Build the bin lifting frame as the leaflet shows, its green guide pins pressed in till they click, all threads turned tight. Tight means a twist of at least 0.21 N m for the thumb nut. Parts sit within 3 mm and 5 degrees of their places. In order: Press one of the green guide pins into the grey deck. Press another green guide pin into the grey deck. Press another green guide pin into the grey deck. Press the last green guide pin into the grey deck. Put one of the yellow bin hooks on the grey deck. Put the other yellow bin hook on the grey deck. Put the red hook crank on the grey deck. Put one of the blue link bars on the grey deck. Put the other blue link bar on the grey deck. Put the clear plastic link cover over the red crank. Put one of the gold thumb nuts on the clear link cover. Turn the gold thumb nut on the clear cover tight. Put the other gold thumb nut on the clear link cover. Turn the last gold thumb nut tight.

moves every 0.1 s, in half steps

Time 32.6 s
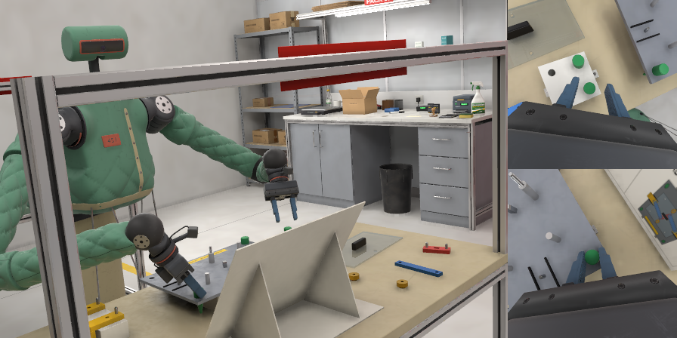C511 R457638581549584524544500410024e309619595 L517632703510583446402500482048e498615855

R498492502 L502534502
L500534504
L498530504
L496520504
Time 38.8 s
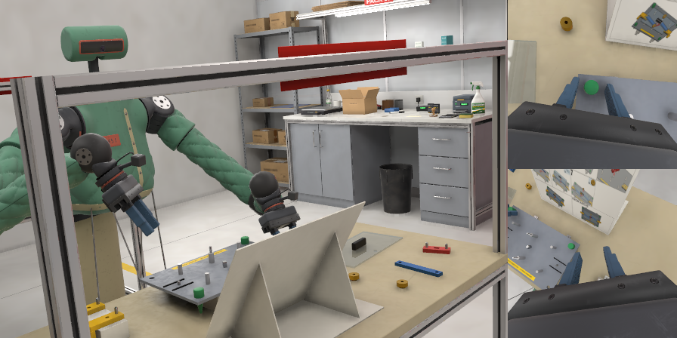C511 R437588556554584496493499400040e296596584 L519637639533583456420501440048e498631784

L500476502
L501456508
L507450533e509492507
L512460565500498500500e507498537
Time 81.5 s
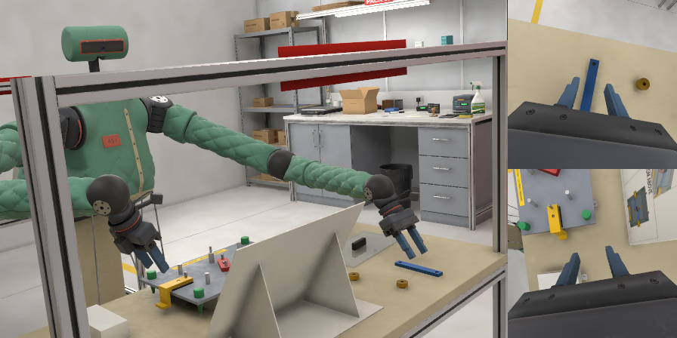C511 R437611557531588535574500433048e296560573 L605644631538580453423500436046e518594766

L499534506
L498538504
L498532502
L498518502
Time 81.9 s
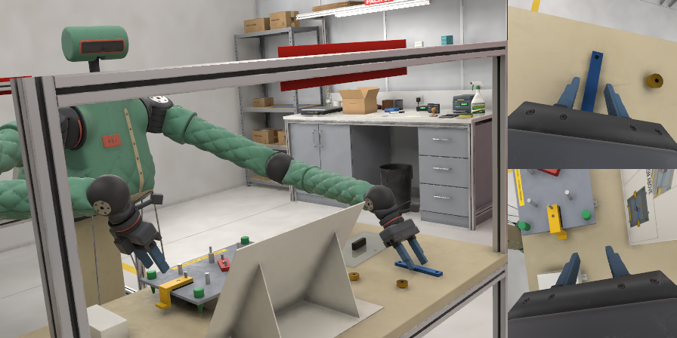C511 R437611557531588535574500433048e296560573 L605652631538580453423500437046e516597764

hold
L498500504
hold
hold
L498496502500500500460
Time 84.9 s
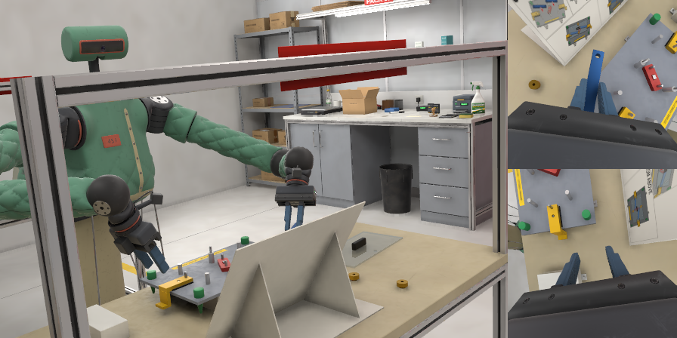C511 R437611557531588535574500433048e297560573 L515619632480580443406500534021e521597789

L382494481500536500500
L384496481500536500500
L386498478500536500500
L387502476500534502500
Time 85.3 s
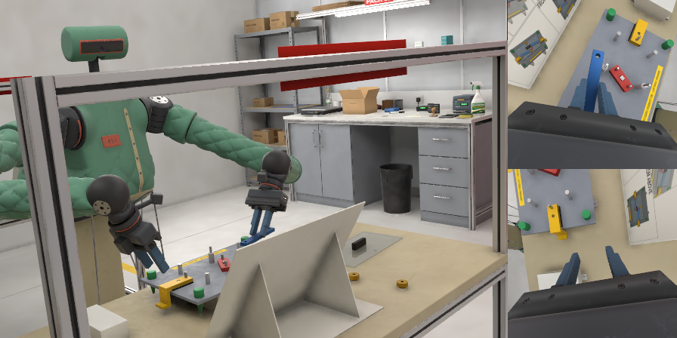C511 R437611557531588535574500433048e297560573 L493619627468580450416500555021e518599779

L387506474500534502500
L389510470498534500500
L395516468498534500500
L407520466500532500500
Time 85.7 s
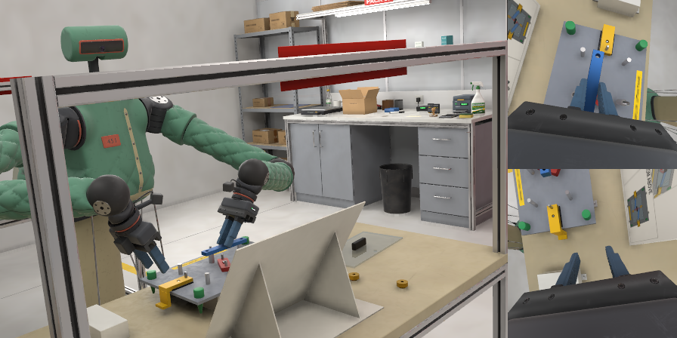C511 R437611557531588535574500433048e297560573 L467622620454580461435500576021e514602766

L418524465500530500500
L445520471500522500500
L466514481500514500500
L485504493
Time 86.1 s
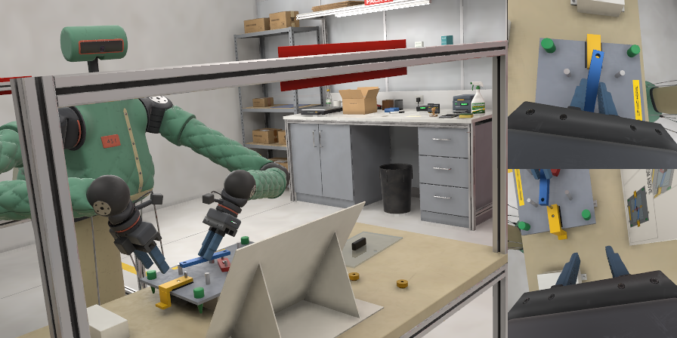C511 R437611557531588535574500433048e297560573 L456627614449580468447500585021e509604754

hold
hold
hold
L500508502
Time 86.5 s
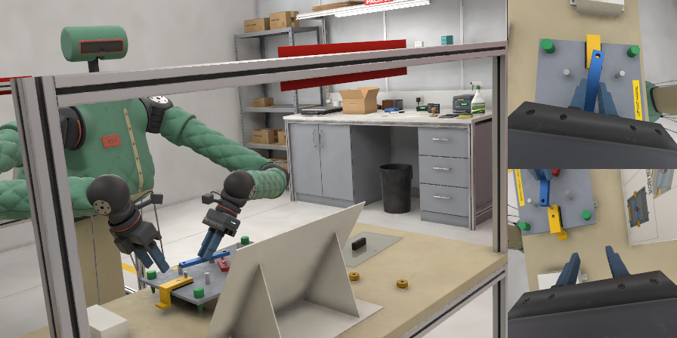C511 R437611558531588535574500433048e297560573 L456627614449580468447500585021e508604754

L500518502498500502500
L500522504
L500518504
L500514504
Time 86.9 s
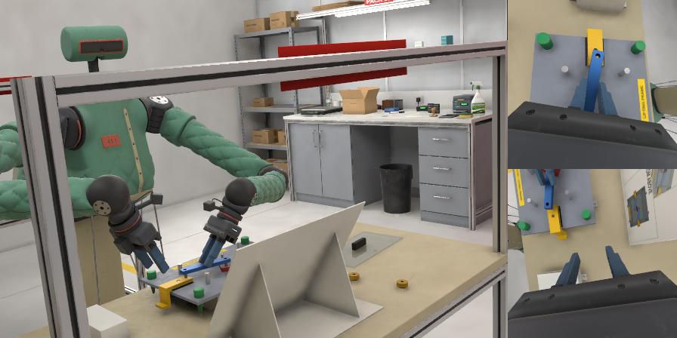C511 R437611557531588535574500433048e297560573 L456632614448579467447500585021e507606755

L498514502
L498512502
L498510502
L500506504
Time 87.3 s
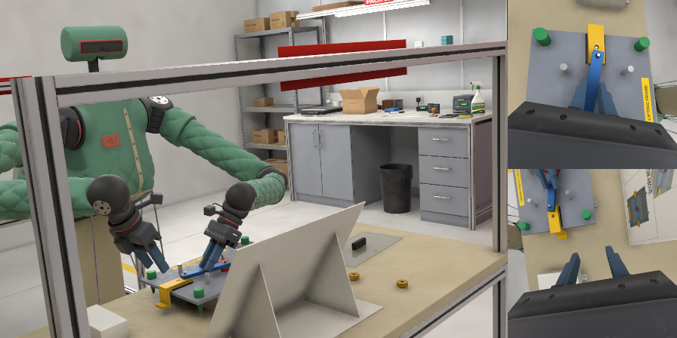C511 R437611557531588535574500433048e297560573 L456635614449579467447500585021e507608755

L500502504
hold
hold
R500496504500500500497 L500502502500500500515
hold
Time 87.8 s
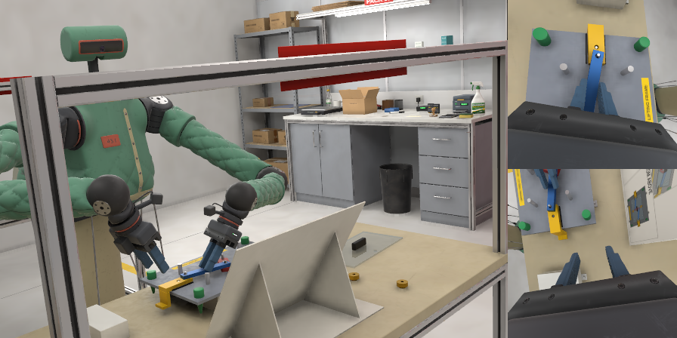C511 R437611557531588535574500433045e297560573 L456635614448579467447500585021e507608755

hold
hold
L498484504
L498464504
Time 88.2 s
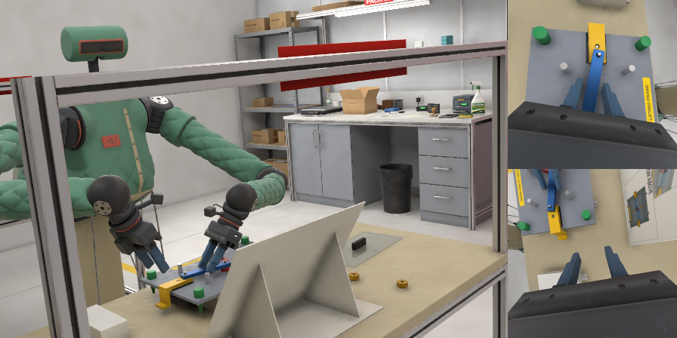C511 R437611558531588535574500433045e297560573 L456635613448579467447500585036e507607755

R505496514 L505440506500494500500
R517496531 L515420511500484498500
R533498553 L532412519500476498500
R549498576 L545410530502472500500
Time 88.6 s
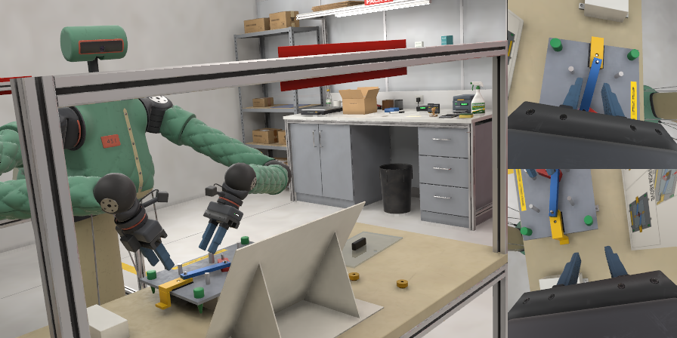C511 R440611563531588535574500433045e299561573 L460620615453580462438500578036e511601758

R561498593502500498500 L558416537502470500500e527470532
R563498599 L568424544500470500500e526474540
R561500597502500498500 L575436547500472498500e526474546
R561500595502500498500 L579444549502472498500
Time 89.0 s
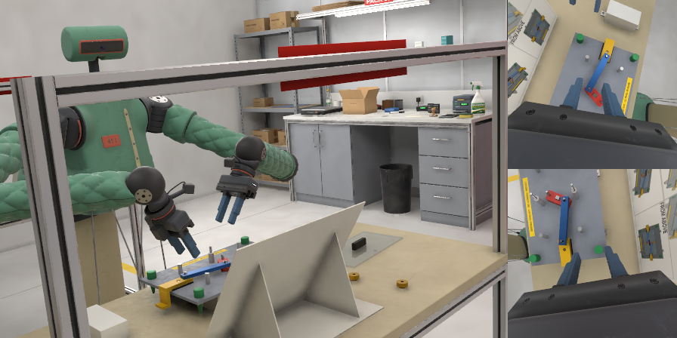C511 R454612583532588536574500433045e309565572 L474604624463580454422500563036e518594769

R563502597 L581450553502470500500
R563502595502500498500e576520499 L583456553502470500500
R563502599 L590462556500470500500
R563502597502500498500 L590466558500470500500
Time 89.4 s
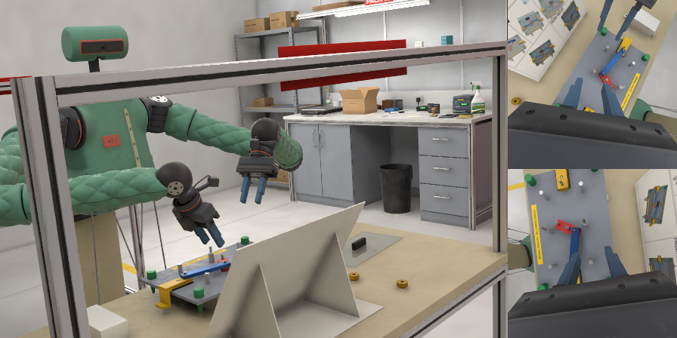C511 R466613600533587537574500433045e323569571 L490596633473581448411500547036e524589783

R561504599502500498500 L590472560502470500500
R561504597502500498500 L590472558502472498500
R561506595502500498500 L588478558502472498500
R561506595502500498500 L588480558502470500500
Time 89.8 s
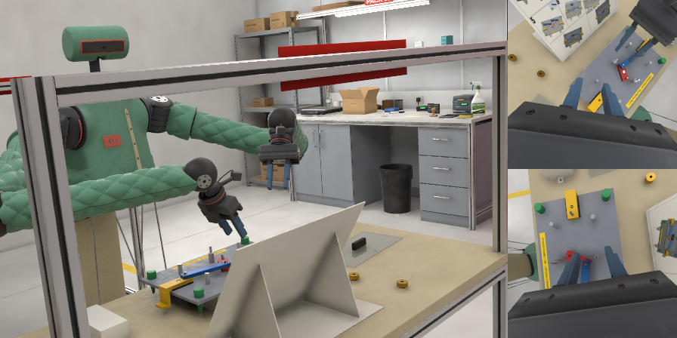C511 R482614623534586538574500433045e340574573 L512590647487582444403500524036e527584797

R561506597502500498500e592522520 L592482560502470500500
R563506599502500498500e597520523 L594484562502470500500
R563506599502500498500e599522529 L594488564502470500500
R563506597502500498500 L592490562502470500500
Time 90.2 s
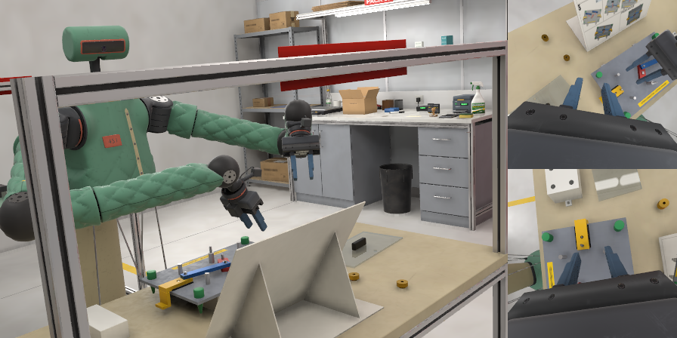C511 R494616641535585539574500433045e358578577 L530587658497582443400500504036e528580811

R561506595502500498500 L592490562502470498500
R561510597502500498500 L592494562502470498500
R561510595502500498500 L590496562502470500500
R561510595502500496500 L590500562502470500500
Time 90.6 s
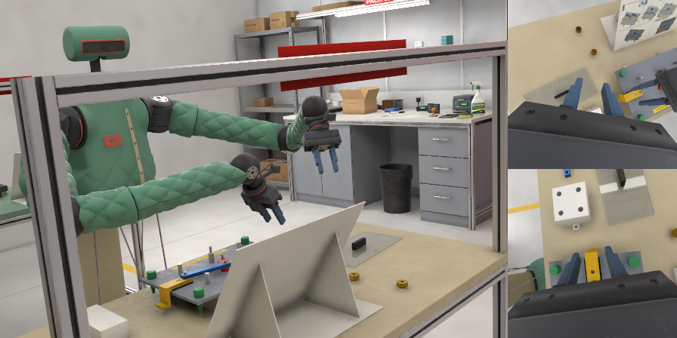C511 R508619662535584540575500433045e377583585 L551586671510583445402500482036e527577822

R559508593 L586502556502472500500
R559510593502500498500 L577502551500474500500
R559512591502500498500e586516558 L562502540500480500500
R559514591502500498500e586514562 L541504528502486498500
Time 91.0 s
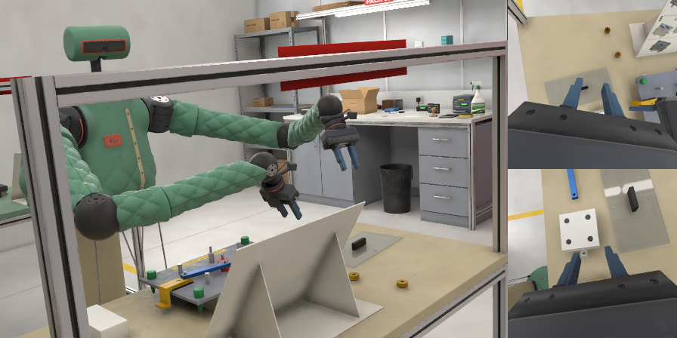C511 R522622682536583541575500434045e395586596 L569588683520584449407499462036e526576829

R559512591 L522502516502490498500
R559516591502502498500
R559518595502502496500
R559518593502500496500
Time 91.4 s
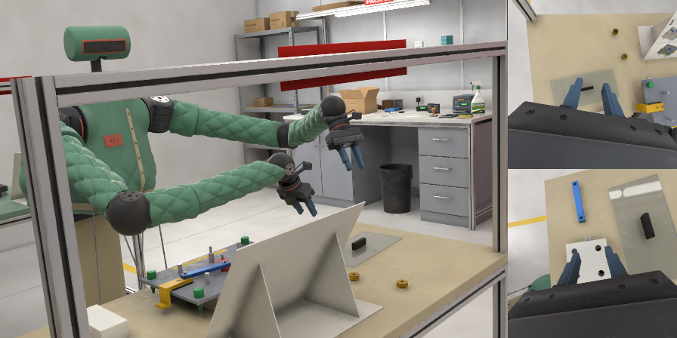C511 R537627705538582542574500433045e412589610 L574589686523584451410500457036e526576830

R558518589
R559522591502500498500
R557528591
R557530591504500496500
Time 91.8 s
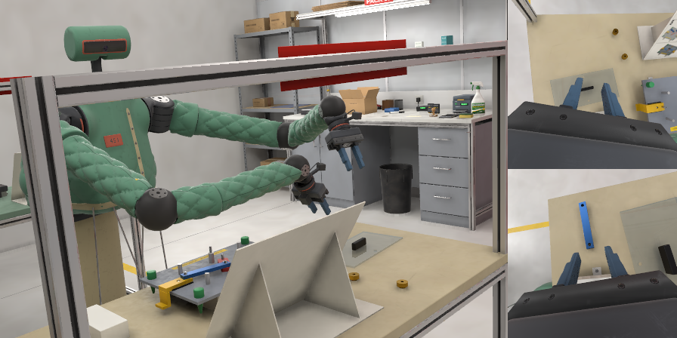C511 R550632724538582543575500434045e426592627 L574589686524584451410500457036e526576830

R554532587
R549534574
R538532561
R524524542502502498500
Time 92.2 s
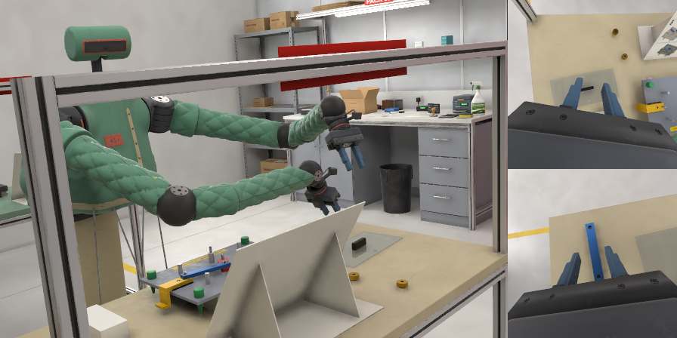C511 R562640741539581545575500434045e436595644 L574589686523584451410500457036e526576830

R512514521
R503504506
hold
hold
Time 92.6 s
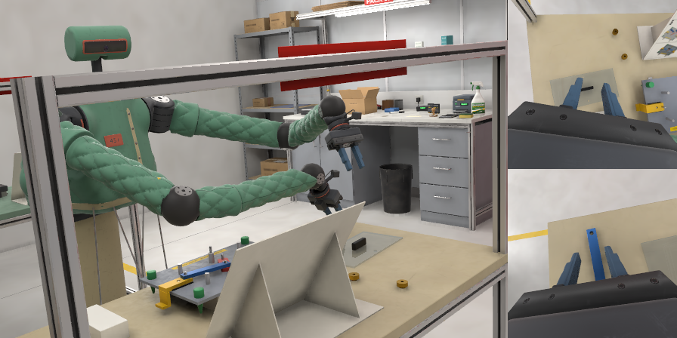C511 R564642744540580545574500433045e437596647 L574589686524584451410500457036e526576829

hold
R498496500
hold
R498496496 L496496498
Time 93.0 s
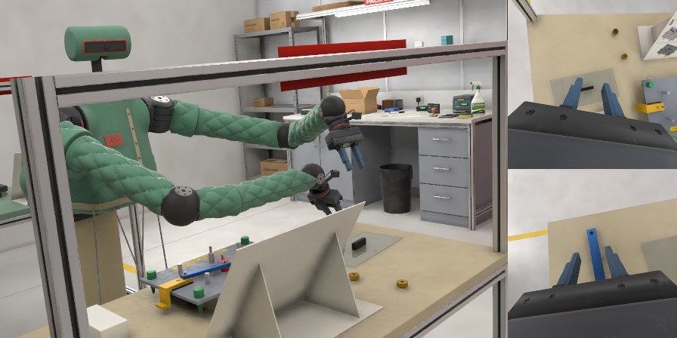C511 R564642744540580545574500433045e437596647 L574589686524584451410500457036e526576830

R496496496
hold
hold
hold
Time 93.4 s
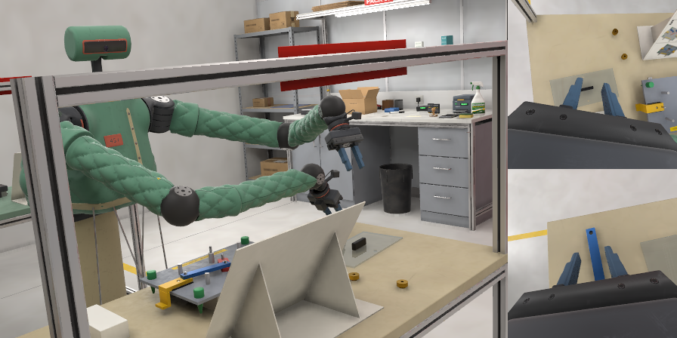C511 R564642744540580545574500433045e437596647 L573589686524584451410500457036e526576829

R498508500
R498522498
R498534498500502500500
R498536498
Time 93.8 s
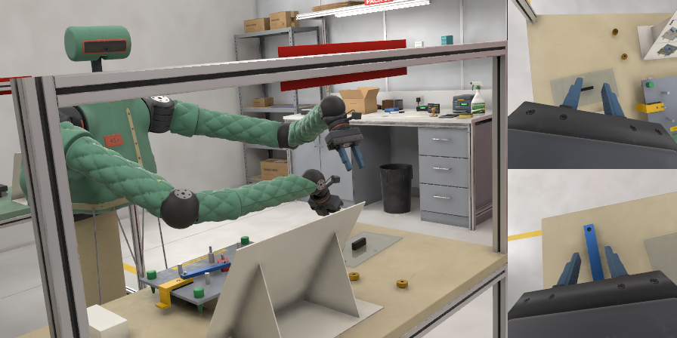C511 R564648744540580545574500433045e436598648 L574589686524584451410500457036e526576829

R498530498
R498518498
R496506500
R496500500
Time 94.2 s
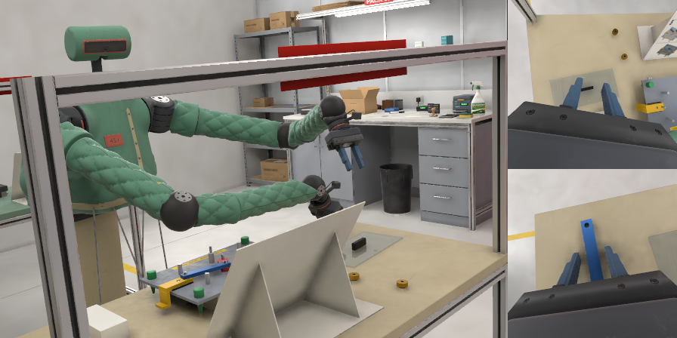C511 R564652744540580545574500433045e436600649 L574589686524584451410500457036e526576829

hold
hold
R496496498500500500460
R496496500500500500460
R498496500500500500460
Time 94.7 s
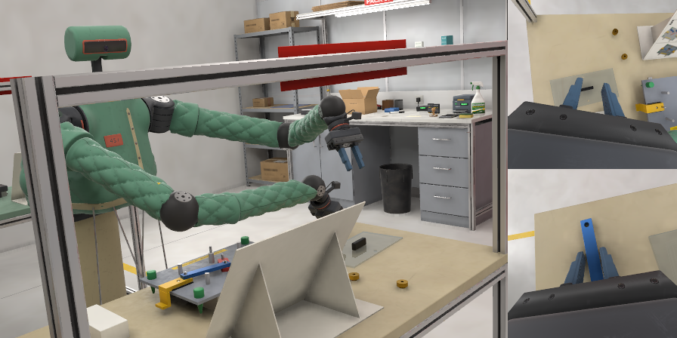C511 R564652743540580545574500433022e435600649 L574589686524584451410500457036e526576829

R498496500500500498472
hold
hold
R496494500
R496480500500500500500
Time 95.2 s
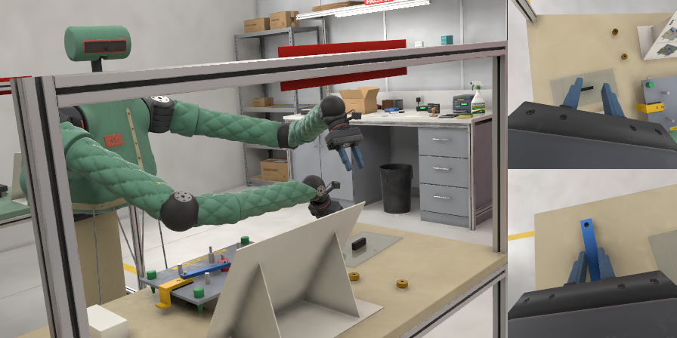C511 R564652743541580544574500433021e435600649 L574589686524584451410500457036e526576829

R496460496
R482436482500502500500
R467422465500504500500
R450420442500506500500 L496494498
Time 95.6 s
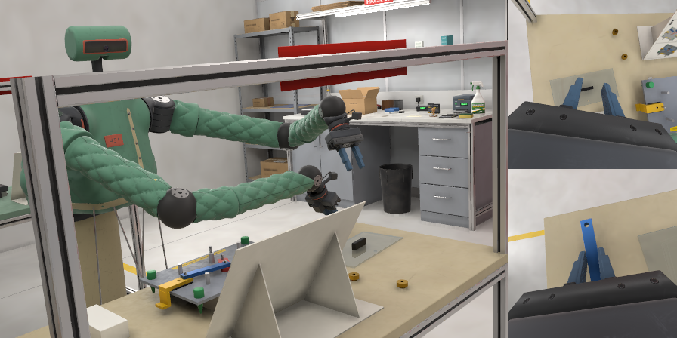C511 R562643741541580544573500432021e434596641 L574589686523584451410500457036e526576829

R439436429500506500500
R432450420500506500500
R428458418500506502500
R426468416500506502500
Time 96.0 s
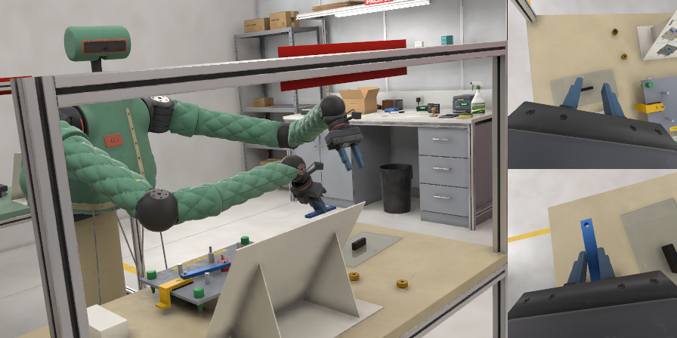C511 R547630723544580541569500428021e423592623 L573588685524584451410500457036e526576829

R428474416500506500500
R426478414500506500500
R424482413502506500500
R423486411502506502500
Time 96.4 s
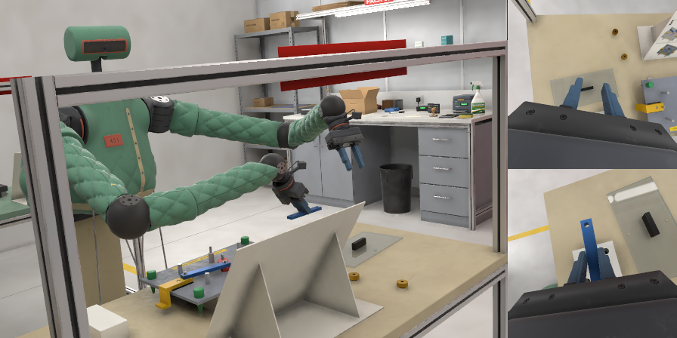C511 R532625705546580539565500424021e406591606 L574588686523584451410500457036e526576830

R424488413500506502500
R426488412500506500500
R423492411500506500500
R424494413500506500500
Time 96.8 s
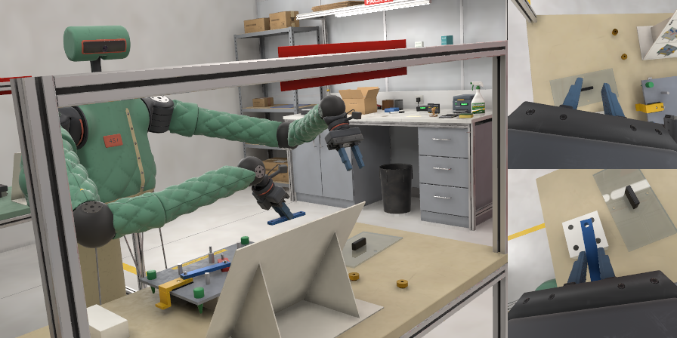C511 R518624689547580537562500422021e387591593 L573588686523584451410500457036e526576830

R424496413500506500500e409490452
R426498412500506500500e410486456
R426500412500506500500e408486460
R426502414500506502500
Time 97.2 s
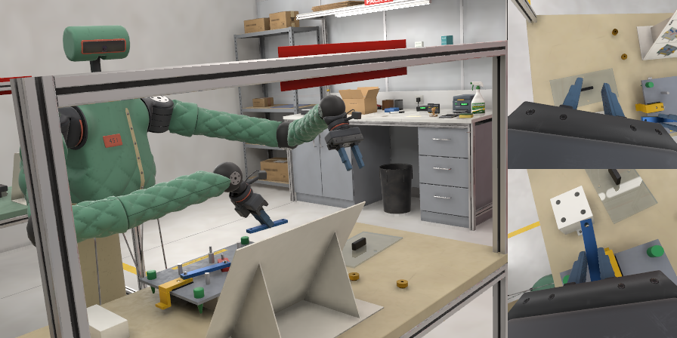C511 R500624668549580535558500419021e365587582 L573588686524584451410500457036e526576830

R426504412500506500500
R430506420500506500500
R435508428500506500500
R453506444
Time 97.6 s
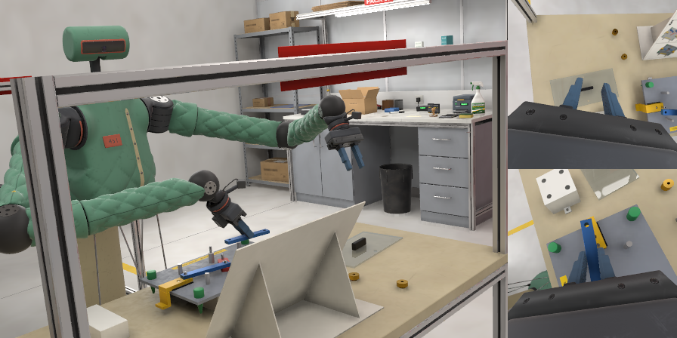C511 R485625650551580533554500416021e344585577 L573588686524584451410500457036e526576830

R469506465500502500500
R485504485
hold
hold
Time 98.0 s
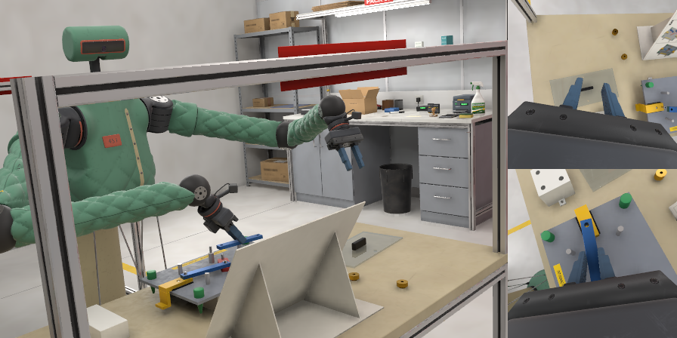C511 R481627646551580532553500415021e338584576 L573588685524584451410500457036e526576830

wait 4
R496498500
hold
hold
hold
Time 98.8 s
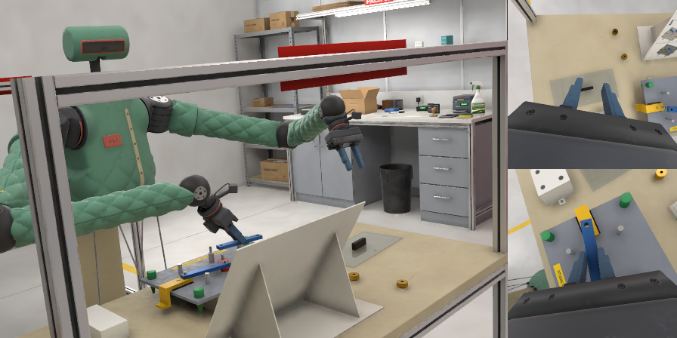C511 R481627646551580532553500415021e338584576 L573588685524584451410500457036e526576830

R498508500
R498518500500502500500e508506503
R498520500
R498516498
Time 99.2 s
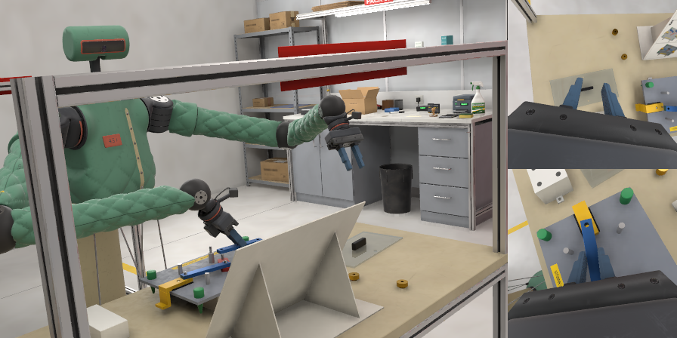C511 R481630645551580532553500415021e338585576 L573588686524584451410500457036e526576830

R498516500
R498514500
R498514500
R498512500
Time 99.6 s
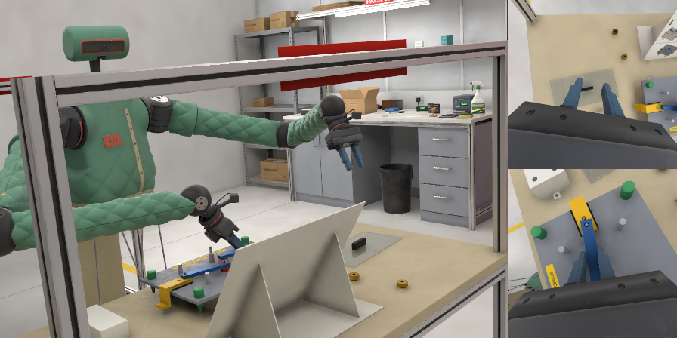C511 R481634645551580532553500415021e337586577 L573588686524584451410500457036e526576830

hold
hold
hold
hold
R498500502500500500523
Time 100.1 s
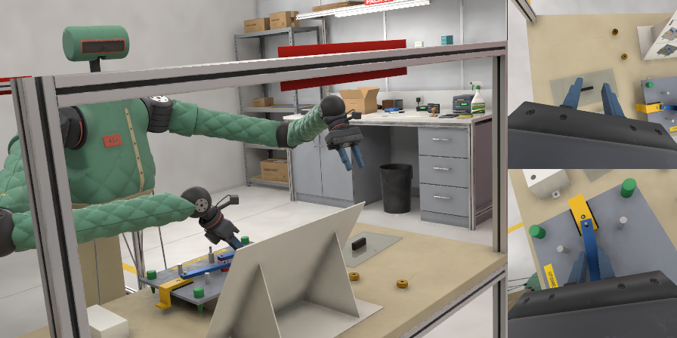C511 R481635645551580532553500415021e337587577 L573588686524584451410500457036e526576830

hold
hold
hold
R496484500
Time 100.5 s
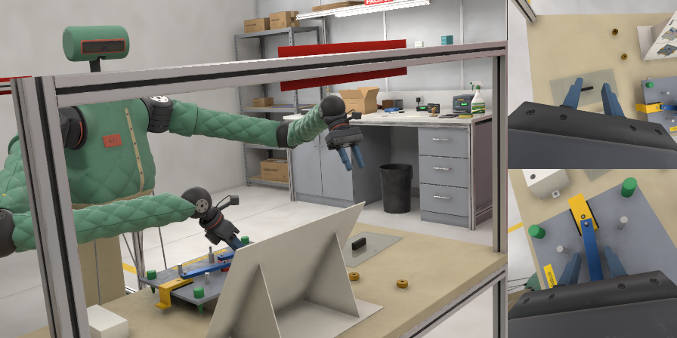C511 R482635645551580532553500415044e337587577 L574589685523584451410500457036e526576830

R496464500
R515454509500498500500
R546458524500496500500
R576470537500492500500
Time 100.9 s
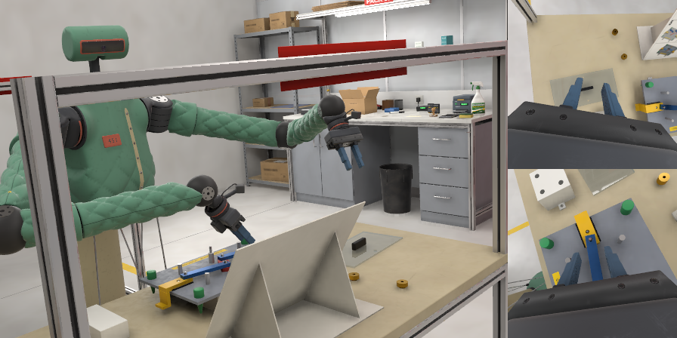C511 R488627649550580533554500416044e343585577 L573588686524584451410500457036e526576830

R590484542500492500500e611508524
R595492545500492500500e613508530
R595496547500492498500e612512536
R591502546498492498500
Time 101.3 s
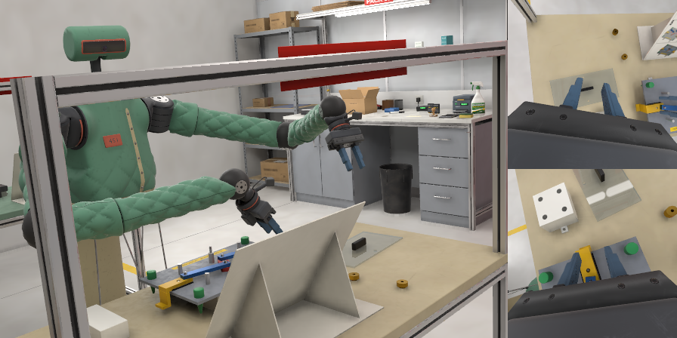C511 R507626657548580536559501419044e366587582 L574589685523584451410500457036e526576830

R590504544498490498500
R590506544500490500500
R590510544500492500500
R593510546500492498500
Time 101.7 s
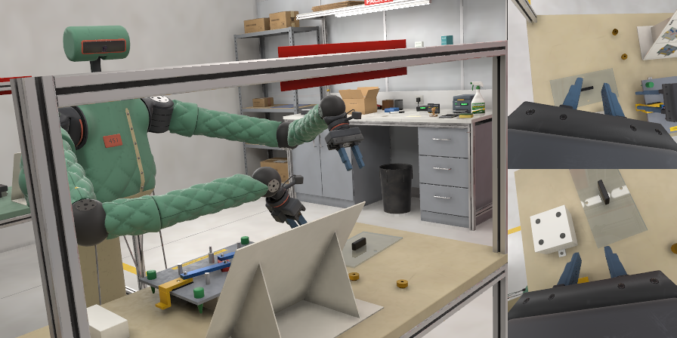C511 R530629668545580539566500425044e387588592 L574588686524584451410500457036e526576830

R592512544500492498500
R590512542500492498500
R592514544500492498500
R590518542500492498500
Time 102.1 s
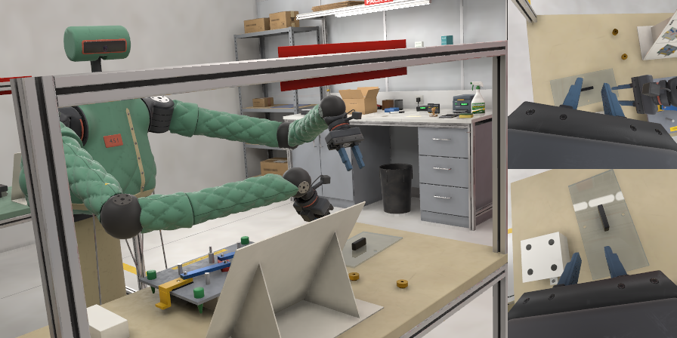C511 R551633677542580543570500429044e406590605 L574588686524584451410500457036e526576830

R590520544500492498500
R584522540500494498500
R580522539500494500500
R561520529498494500500
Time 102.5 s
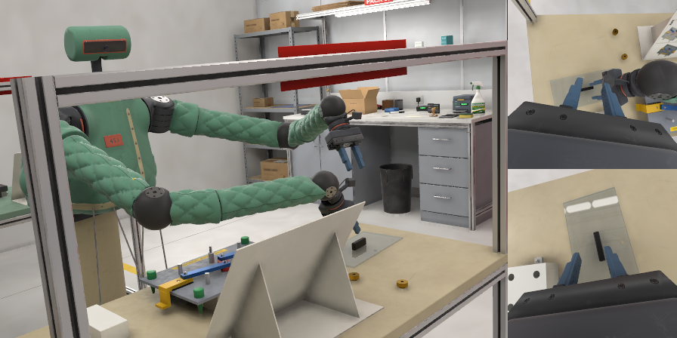C511 R569638686539580545575501433044e423590622 L574589686523584451410500457036e526576830

R540514520498496498500
R519508508
R504500502500500498500
hold
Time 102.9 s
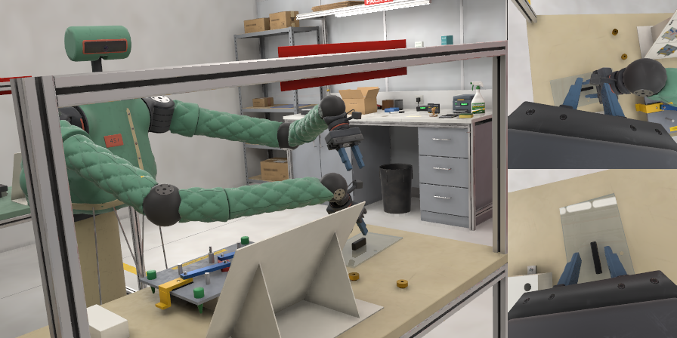C511 R573640688539580545576500434044e428590629 L573588686524584451410500457036e526576830

hold
hold
R500510498
R502522498
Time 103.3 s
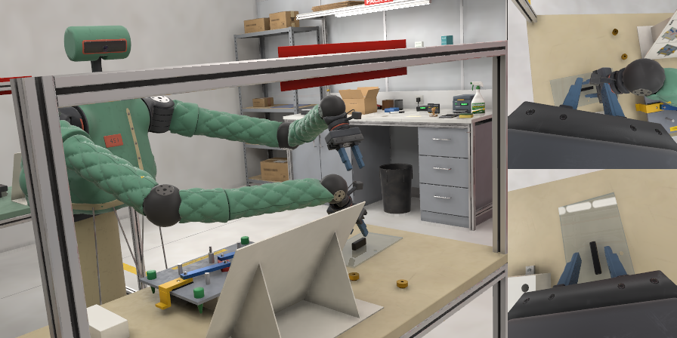C511 R574642688539580545575500434044e429590629 L574588686524584451410500457036e526576830

R500532498
R498536498
R496532500
R496518500
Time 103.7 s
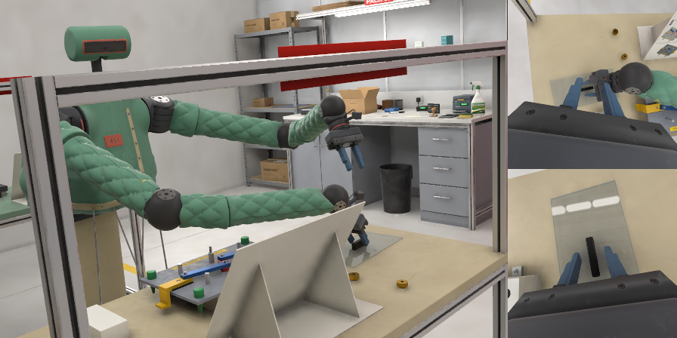C511 R574650688539580545575500434044e429594632 L574589686524584451410500457036e526576830

R496506498
hold
hold
R498494500
hold
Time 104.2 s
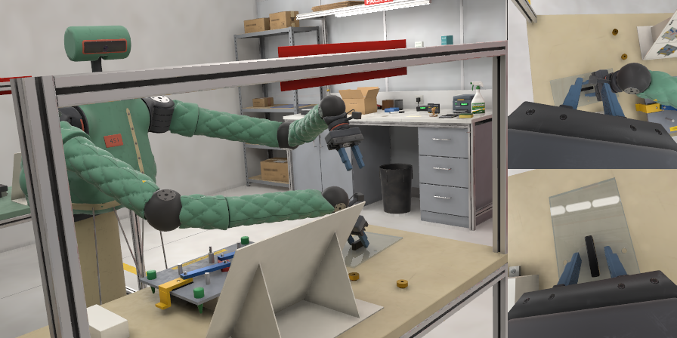C511 R574651688539580545575500434044e429594632 L574588686524584451410500457036e526576830

hold
hold
R496494498
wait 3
R498496500500500500460
